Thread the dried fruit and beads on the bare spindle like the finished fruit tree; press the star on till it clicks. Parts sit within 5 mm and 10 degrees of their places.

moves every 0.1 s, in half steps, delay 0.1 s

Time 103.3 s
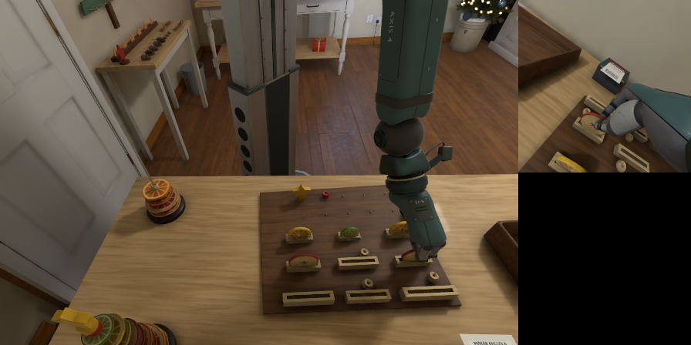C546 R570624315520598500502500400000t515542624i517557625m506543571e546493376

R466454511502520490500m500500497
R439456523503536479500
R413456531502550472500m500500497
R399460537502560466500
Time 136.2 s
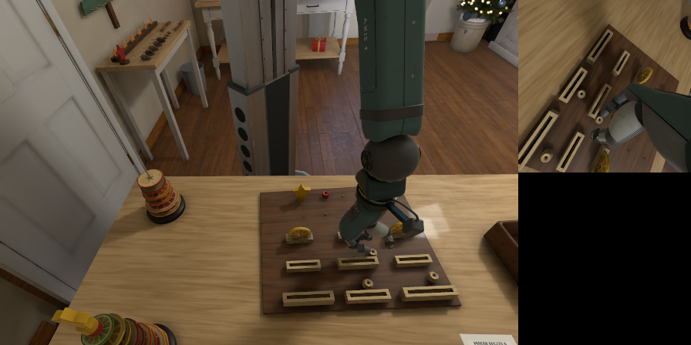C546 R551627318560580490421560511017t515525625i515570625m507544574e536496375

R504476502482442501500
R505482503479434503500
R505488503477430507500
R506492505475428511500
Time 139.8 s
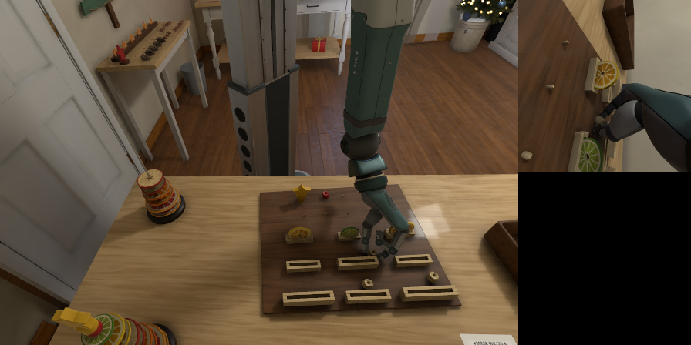C546 R552637320463581453579500438006t515533625i515563626m507544574e542507380

Rt500507498i500494498m500500497
Rm500500497
R500498500
R500488500m500500497
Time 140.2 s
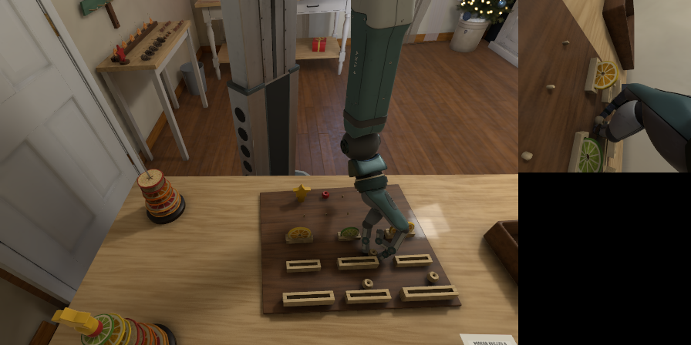C546 R552637320464581453579500438005t515533624i515563625m507544571e542507380

R497476501
R485462504500504500500m500500497
R467450509501508498500
R439442518500512500500
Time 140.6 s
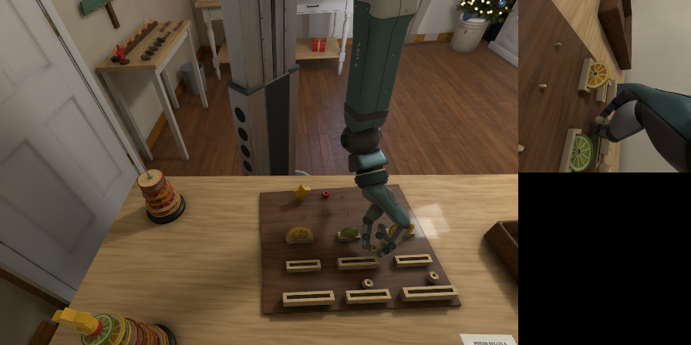C546 R551632321463581454578500438005t515533624i515563625m507544568e542501378

R411438525502516501500
R398440530502520501500
R391444531500522500500
R388448532500524500500
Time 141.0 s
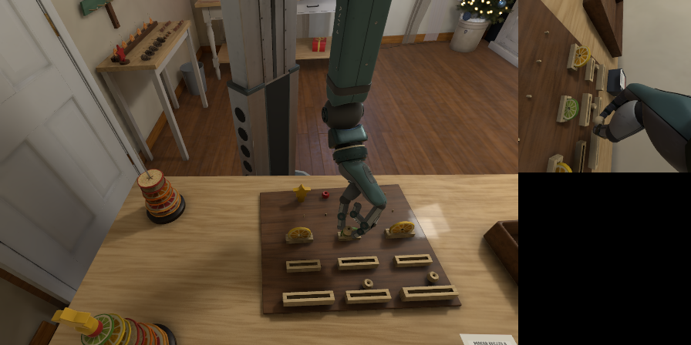C546 R535619326458581459570500429005t515534624i515563625m507544567e533486372

R386450531500526500500
R384452532500526500500
R384454532499526502500
R384454532499528502500
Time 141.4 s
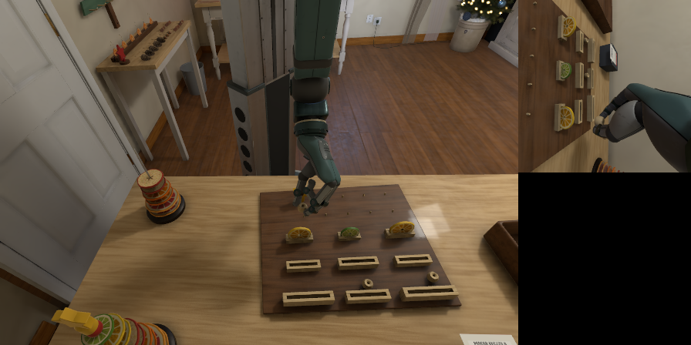C546 R511608333452581467556500417005t515534624i515563625m507544566e518475371

R384454532502528501500
R384456532502528501500
R383456534499528502500
R381458533499528502500
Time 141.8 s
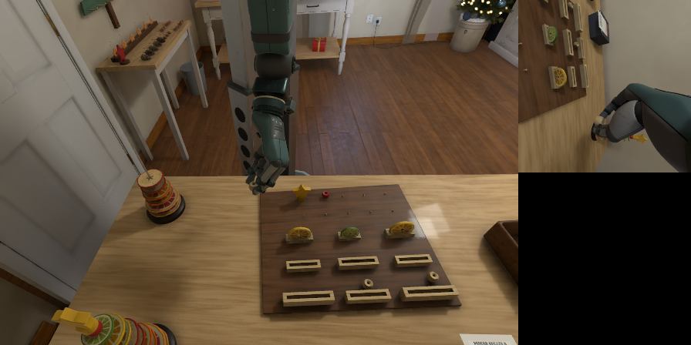C546 R487598341446581478538500407005t515534624i515563625m507544566e501465374

R383460534502528501500
R382460536502528501500
R382460536500528500500
R382462536499526502500
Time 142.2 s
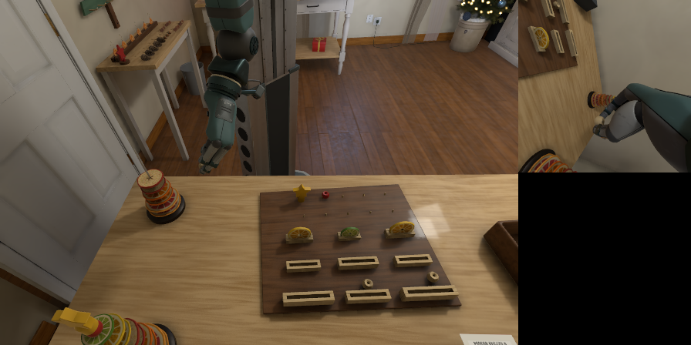C546 R462589348442581490518500402005t515534624i515563625m507544566e484456382

R382466536499526502500
R387474534500524500500
R399482533502520501500
R425494525502516501500
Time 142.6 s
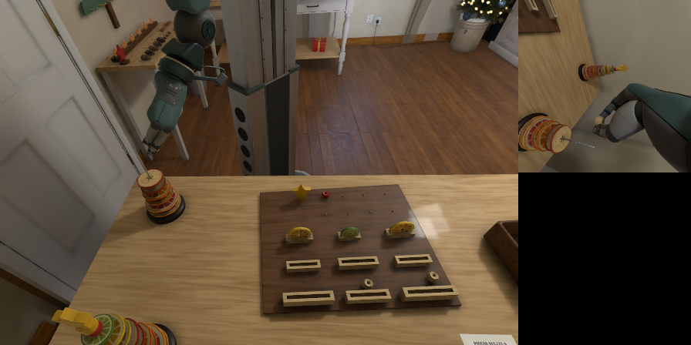C546 R438582356442581501498500400005t515534624i515563625m507544566e472449392

R450506517500510500500
R476508509
R492504503
hold
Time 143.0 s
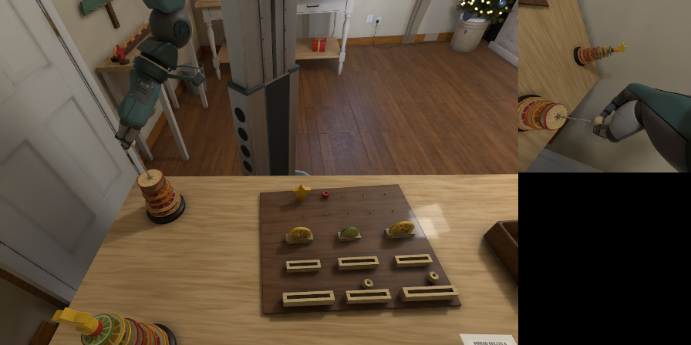C546 R426582360442581506490500400005t515534624i515563625m507544566e466450396

hold
hold
hold
R499508502500500500500
R498514504
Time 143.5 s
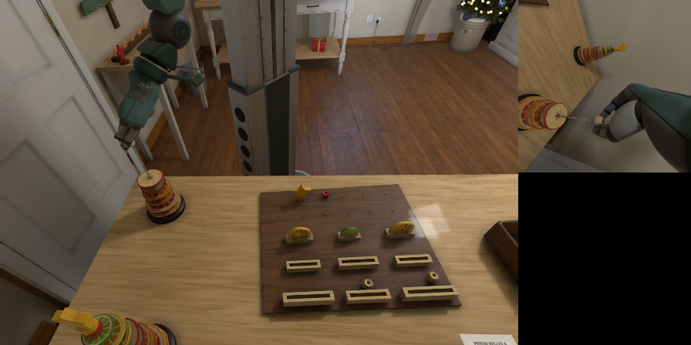C546 R426582360441581506490500400005t515534624i515563625m507544566e466450396

R499516502
R500516500
R502518501
R502522501
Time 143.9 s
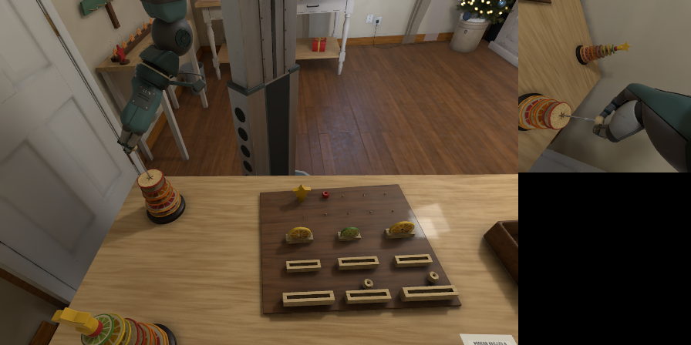C546 R426586360441581506490500401005t515534624i515563625m507544566e466454396

R500538500
R500556500
R498570499
R500572500
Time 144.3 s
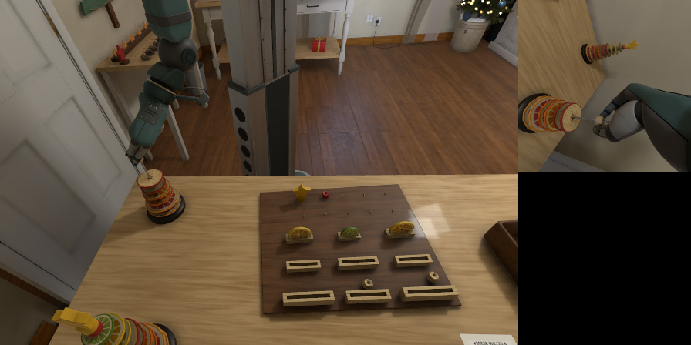C546 R426596360441581506490500401005t515534624i515563625m507544566e465462395

R500560500
R501542498t501504499i501495499
R501522498t500501500i500498500
R501508498t500499500i500501500
